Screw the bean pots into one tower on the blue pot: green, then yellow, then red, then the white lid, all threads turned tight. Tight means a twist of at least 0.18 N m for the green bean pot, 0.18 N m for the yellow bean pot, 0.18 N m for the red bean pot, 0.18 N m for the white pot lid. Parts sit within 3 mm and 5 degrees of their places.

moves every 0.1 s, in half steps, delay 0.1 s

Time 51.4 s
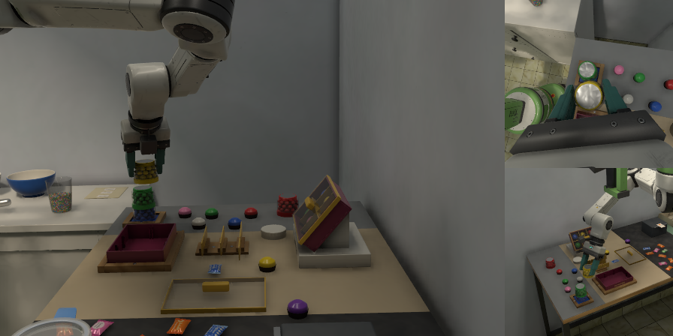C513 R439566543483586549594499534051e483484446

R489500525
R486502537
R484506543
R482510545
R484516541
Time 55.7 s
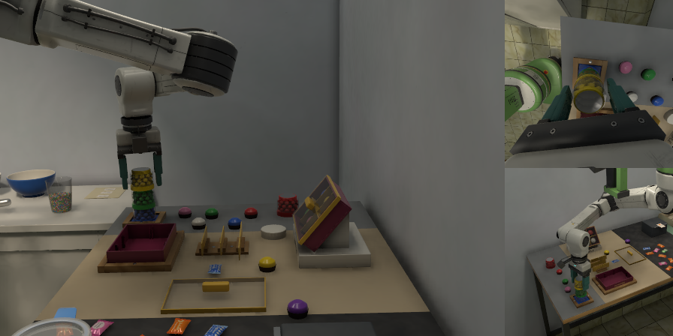C513 R435577554500600503593499537066e481505485

R500500498500390500500
R500500500500388500500
R500498500500388500500
R500500500500390500500e503474512
R500500500500390500500
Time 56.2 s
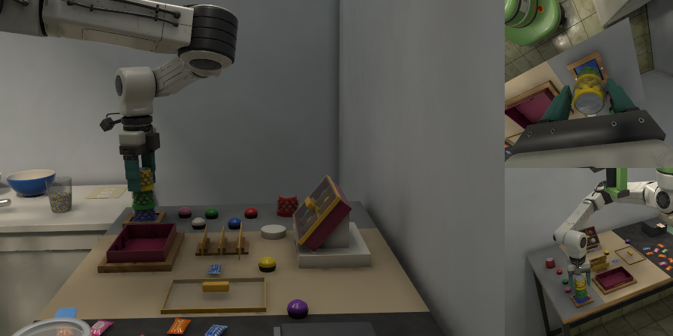C513 R435577554500600500516500599066e482494491

R500500500500388500500
R500498500500388500500
R498498498498390500500
R500500500500390500500
R500500500500390500500e500480508
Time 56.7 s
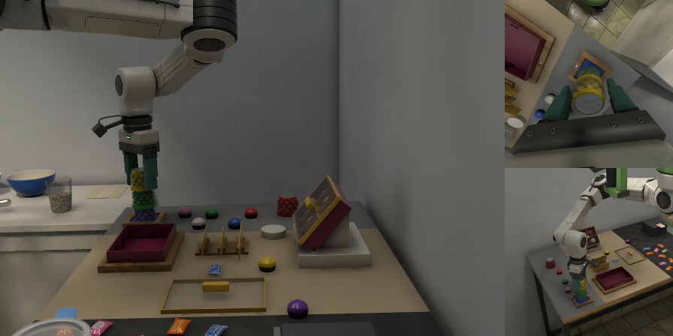C513 R435577554501600500424500565066e482487495

R500498500500388500500
R498500500500392500500
R500500500500410500500
R500498500500432500500
R500498498498462500500
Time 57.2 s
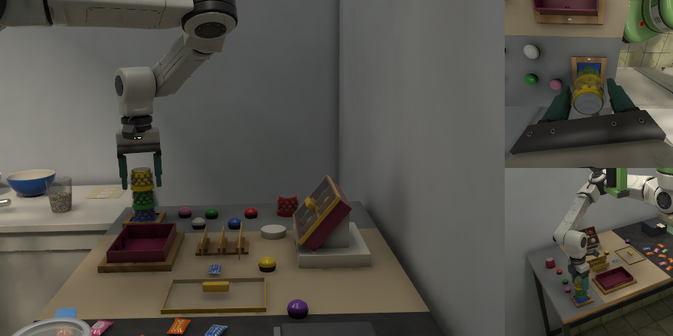C513 R435577554500600500403500474066e482481497

hold
R500500500
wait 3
R500500500500500500460
R500500500500500500460
R500498500500500500460
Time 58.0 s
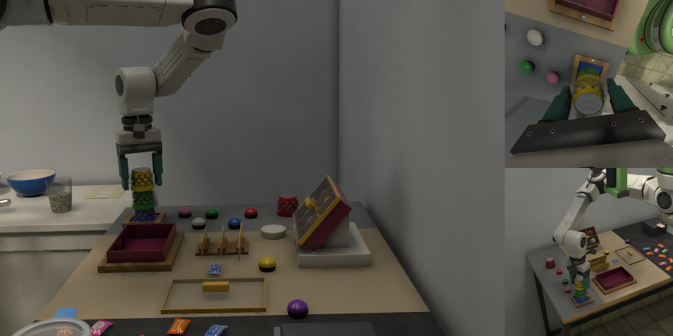C513 R435577554500600500409500458066e482480498

R500498500502500500460
R500500500502500500460
R500500500500500500490
R498500500500518500490
R498500500500548500490
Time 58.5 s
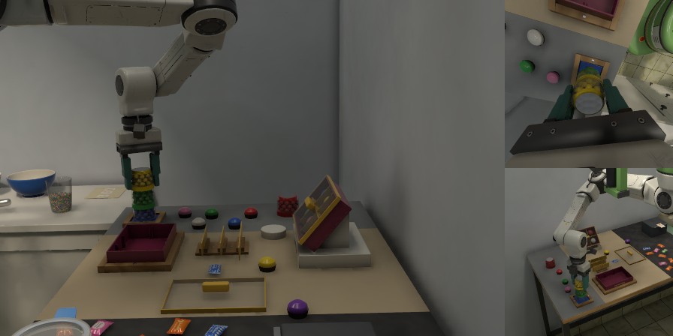C513 R435577554500600500409500458053e482480498

R498500500500578500500
R498500500500598500500e503526486
R498502500502608502500
R498502500502612502500
R498502500500612502500
